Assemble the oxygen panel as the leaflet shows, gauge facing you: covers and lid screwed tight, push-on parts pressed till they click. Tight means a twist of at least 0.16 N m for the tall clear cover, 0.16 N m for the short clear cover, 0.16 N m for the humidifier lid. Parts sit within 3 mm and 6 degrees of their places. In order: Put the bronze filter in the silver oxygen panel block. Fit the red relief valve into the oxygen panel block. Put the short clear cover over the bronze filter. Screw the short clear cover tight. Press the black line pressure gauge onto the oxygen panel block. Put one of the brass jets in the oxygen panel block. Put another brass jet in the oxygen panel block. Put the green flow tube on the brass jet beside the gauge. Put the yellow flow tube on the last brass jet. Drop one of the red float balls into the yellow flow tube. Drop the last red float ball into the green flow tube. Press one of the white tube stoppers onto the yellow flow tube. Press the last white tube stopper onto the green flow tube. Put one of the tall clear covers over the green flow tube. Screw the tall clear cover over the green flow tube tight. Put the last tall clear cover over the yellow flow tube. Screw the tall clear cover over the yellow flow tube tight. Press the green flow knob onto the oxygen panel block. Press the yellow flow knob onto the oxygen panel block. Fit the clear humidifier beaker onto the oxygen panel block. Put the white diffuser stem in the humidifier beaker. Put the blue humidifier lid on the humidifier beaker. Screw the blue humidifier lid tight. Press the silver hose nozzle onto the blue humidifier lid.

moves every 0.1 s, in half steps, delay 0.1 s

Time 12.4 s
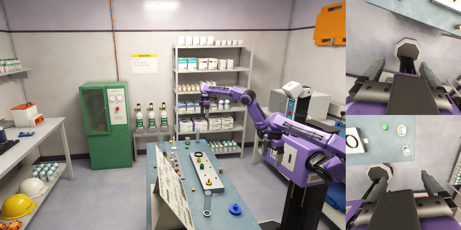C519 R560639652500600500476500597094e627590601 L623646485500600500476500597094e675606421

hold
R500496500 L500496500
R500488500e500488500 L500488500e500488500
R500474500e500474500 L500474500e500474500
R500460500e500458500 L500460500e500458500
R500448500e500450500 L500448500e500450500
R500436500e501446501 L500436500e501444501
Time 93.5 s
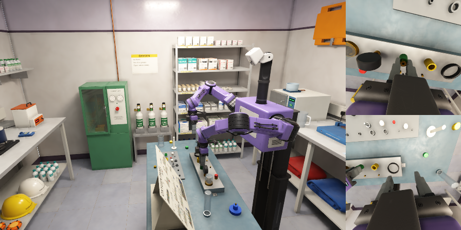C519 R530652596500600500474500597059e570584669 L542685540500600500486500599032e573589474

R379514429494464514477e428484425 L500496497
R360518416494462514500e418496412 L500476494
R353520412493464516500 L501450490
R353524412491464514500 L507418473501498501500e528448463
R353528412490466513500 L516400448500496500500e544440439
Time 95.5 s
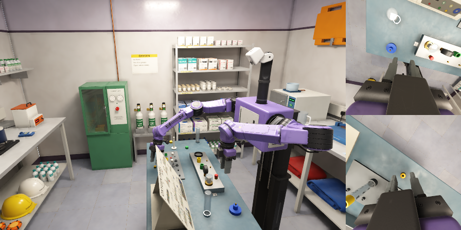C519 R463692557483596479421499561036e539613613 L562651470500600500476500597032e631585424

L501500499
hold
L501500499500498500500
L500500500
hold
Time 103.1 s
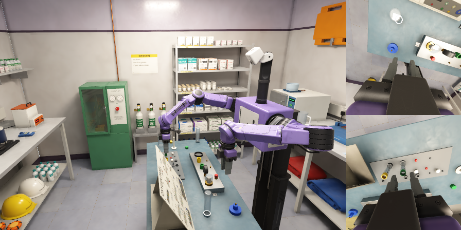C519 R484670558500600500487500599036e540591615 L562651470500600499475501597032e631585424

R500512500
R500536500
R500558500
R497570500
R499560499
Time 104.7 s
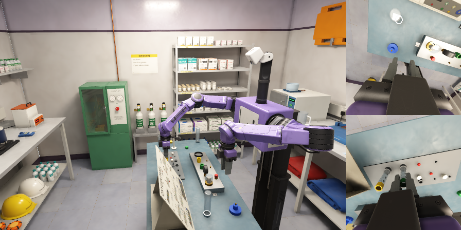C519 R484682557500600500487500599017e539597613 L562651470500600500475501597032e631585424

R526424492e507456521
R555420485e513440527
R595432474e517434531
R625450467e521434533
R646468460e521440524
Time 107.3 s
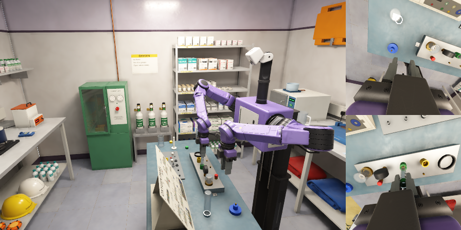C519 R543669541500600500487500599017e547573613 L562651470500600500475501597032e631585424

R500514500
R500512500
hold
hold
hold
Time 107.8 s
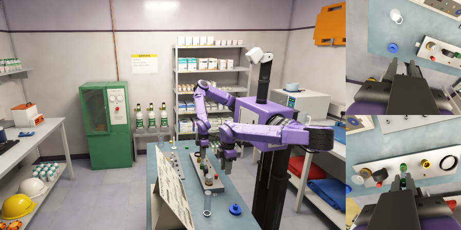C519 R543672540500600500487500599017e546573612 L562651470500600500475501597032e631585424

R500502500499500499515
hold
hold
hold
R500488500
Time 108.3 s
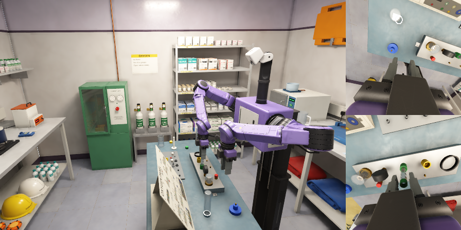C519 R543672540501600500487500599032e546574613 L562651470500600500475501597032e631585424

R501464501e507488513
R493438501e513478521
R480422503e514476526
R450428504e510484521
R411454504e497506514
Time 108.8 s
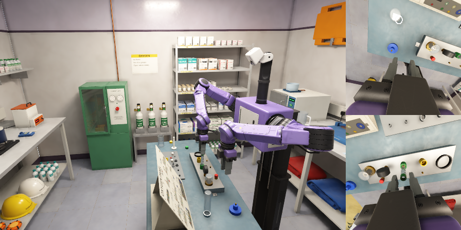C519 R541662541501600499487501599032e548571616 L562651470500600500475501597032e631585424

R376484505500500500504e484530501
R351510506e475548489
R343524506e472558477
R342532508e472564466
R347536508e473570456
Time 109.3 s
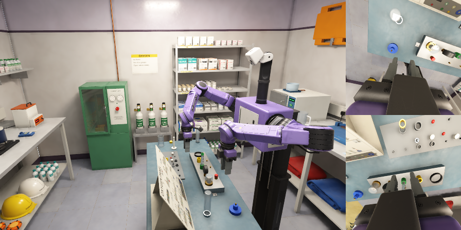C519 R514660542501600499487501599036e545576616 L562651470500600499475501597032e631585424

R354538506e476576448
R376540505
R408542504
R443536503
hold
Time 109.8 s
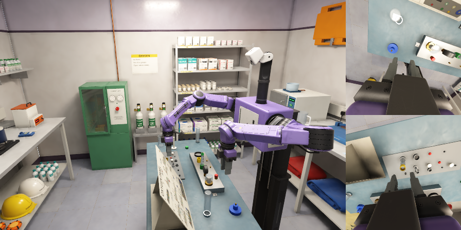C519 R488668543502600499487501599036e540591606 L561651470500600499475501597032e631585424

hold
hold
hold
hold
R497524497501500501500
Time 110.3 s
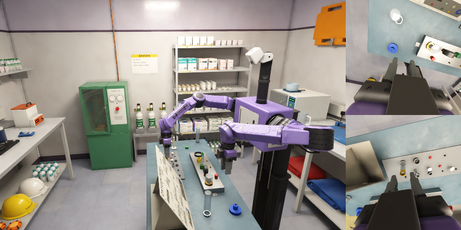C519 R486670543500600499487501599036e540594604 L562651470500600500475501597032e631585424

R496546496
R497566497
R499566499
R500548500
hold
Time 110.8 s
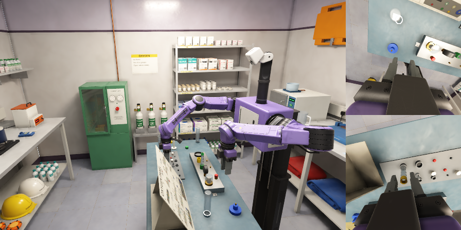C519 R485681542500600500487500599036e540600601 L562651470500600500475501597032e631585424

R500506500
R500500500500500500464
hold
R500500500
hold
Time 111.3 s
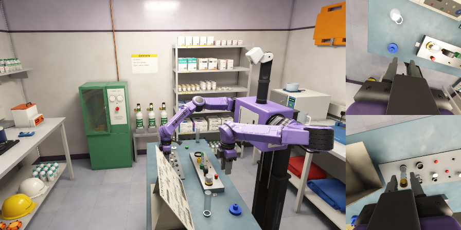C519 R485682542500600500487500599036e540600600 L562651470500600500475501597032e631585424

hold
hold
hold
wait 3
R500480500
R504462501e500482514
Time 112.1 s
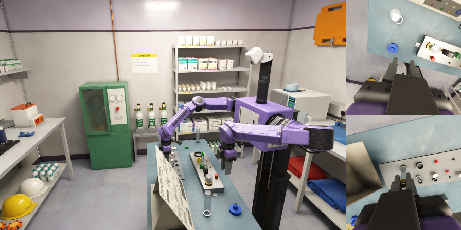C519 R485682542500600500487500599017e540600600 L562651470500600500475501597032e631585424

R525454509
R555460519
R590462532500500500500
R617460542e515422592
R637458547e524422595
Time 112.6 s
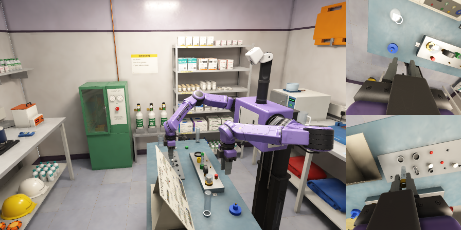C519 R495674545499600500487500599017e540592608 L562651470500600500475500597032e631585424

R644458549e529430592
R645460550e536434585
R645462550e538442575
R640472547e539452565
R624484543e534462551
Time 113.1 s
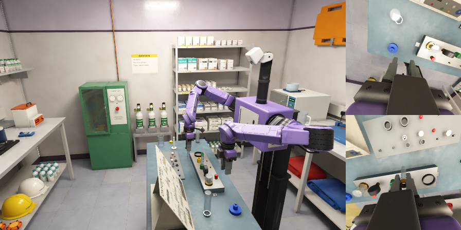C519 R527665556499600499487500599017e548574630 L562651470500600500475500597032e631585424

R593506532e520482531
R556520520
R527522510
R508514503
hold
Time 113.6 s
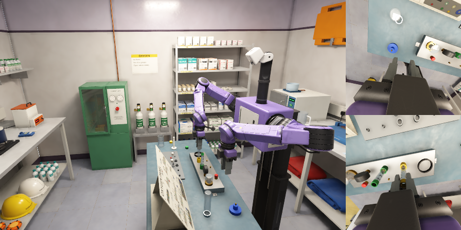C519 R539667561500600500487500599017e550572634 L562651470500600500475501597032e631585424

hold
hold
hold
R500502500
R501504501
R501508501
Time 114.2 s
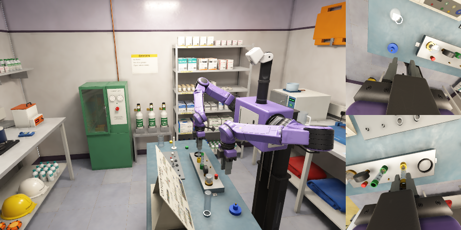C519 R540667561500600500487500599017e550572634 L562651470500600500475501597032e631585424

R501510501
R500512500
R500514500
R500516500
R500514500
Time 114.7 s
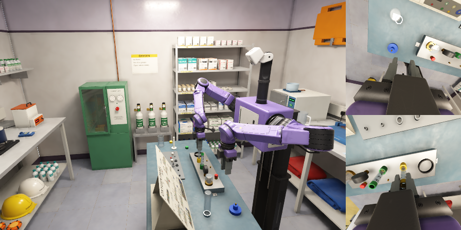C519 R540669561500600500487500599017e549573633 L562651470500600500475501597032e631585424

R500514500
R500512500
hold
hold
hold
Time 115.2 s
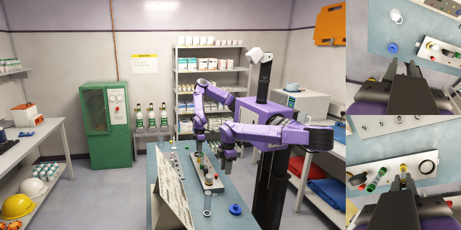C519 R540672561500600500487500599017e549574633 L562651470500600500475501597032e631585424

R501500501500500500515
hold
hold
R500500500
R500494500
R500470500e508492511
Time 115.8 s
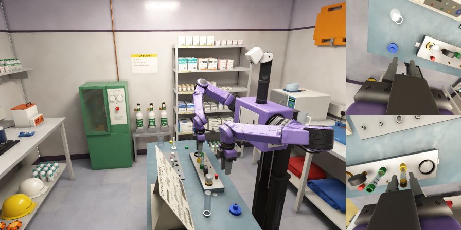C519 R540672561500600500487500599032e549574633 L562651470500600500475501597032e631585424

R500444500e517482520
R500422500
R494420503
R476446513
R450484524500500500497
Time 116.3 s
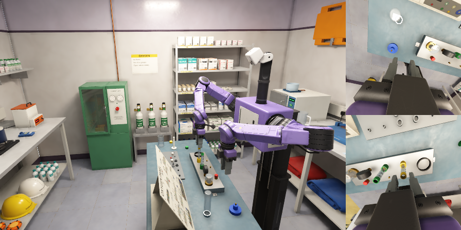C519 R540661561500600500487500599032e552570636 L562651470500600500475501597032e631585424

R418528539500500500497e489538525
R392560550e479556524
R378580559e473568518
R375586562500500500500e473566510
R377590560e473568501
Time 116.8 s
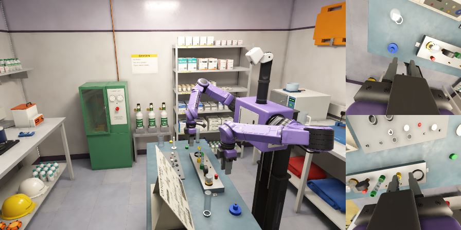C519 R521667570500600500487500599029e550579641 L562651470500600500475501597032e631585424

R378590559e475568497
R382592557
R392588553
R418578542
R445560527
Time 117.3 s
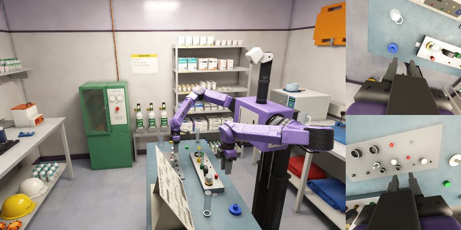C519 R498684581501600500487501599029e545591639 L562651470500600500475501597032e631585424

R473536513
hold
hold
hold
hold
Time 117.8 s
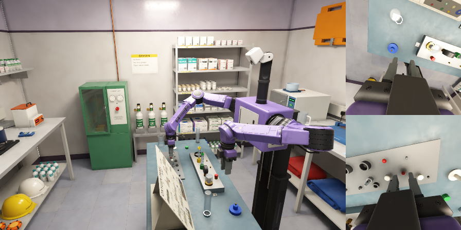C519 R491692584500600500487500599029e543596637 L562651470500600500475501597032e631585424

R497514500
R497530500
R499540501e493526490
R499540501e494524491
R500526500e497518497
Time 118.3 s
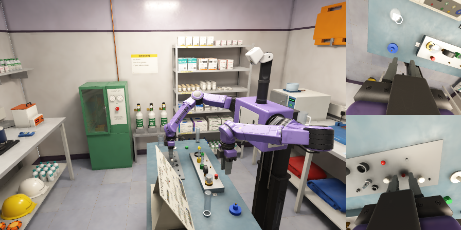C519 R491697584500600500487500599029e542599635 L562651470500600500475501597032e631585424

R500514500
hold
R500500500501500501471
hold
R500500500500500500500
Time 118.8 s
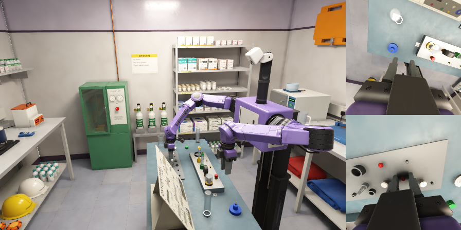C519 R491699584500600500487500599029e542600635 L562651470500600500475501597032e631585424

hold
hold
hold
R501472499
R507444496
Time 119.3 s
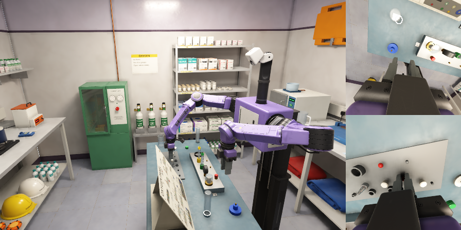C519 R491699584500600500487500599010e542600635 L562651470500600500475501597032e631585424

R523406489e517444526
R547386479e522436531
R574380464
R598388454
R616406444
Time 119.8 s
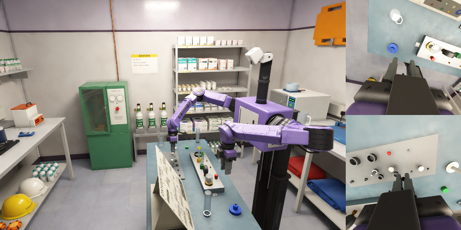C519 R497682581499600499487501599010e546590640 L562651470501600500475501597032e631585424

R626418440e525436503
R633428436e523442494
R633436436e520446486
R630450438e516448476
R619466444501500499500e510456468
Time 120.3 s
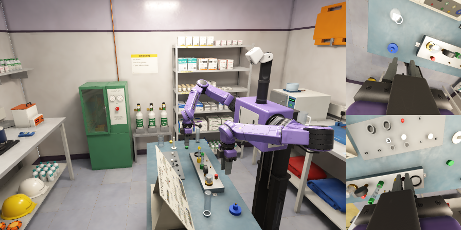C519 R522664569499600500487500599010e551576641 L562651470501600500475501597032e631585424

R589492459
R555514473
R527520487
hold
hold
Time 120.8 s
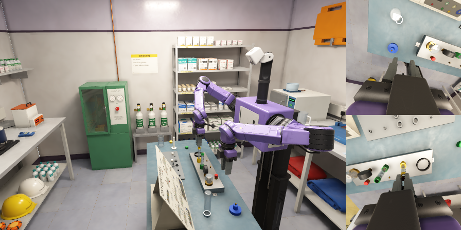C519 R540662561500600501487499599010e552570635 L562651470500600500475501597032e631585424

hold
hold
hold
R499502501
R499504501
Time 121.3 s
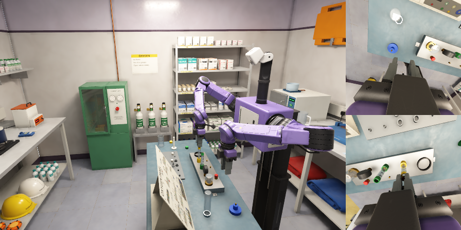C519 R540662561500600500487500599010e552570635 L562651470500600500475501597032e631585424

R500506503
R500506503
R501506501
R500506500
R500506500
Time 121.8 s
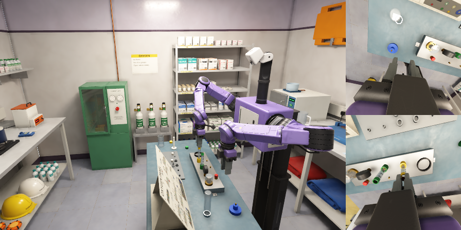C519 R540663561500600500487500599010e551571635 L562651470500600500475501597032e631585424

hold
hold
hold
R500500500500500500516
hold
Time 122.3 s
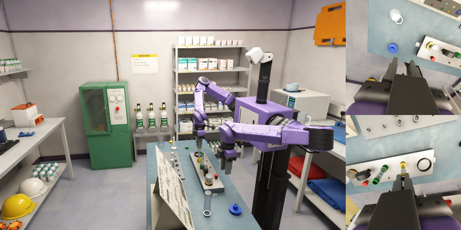C519 R540664561500600500487500599010e551571635 L562651470500600500475501597032e631585424

hold
hold
R500496500
R496480501
R484464504
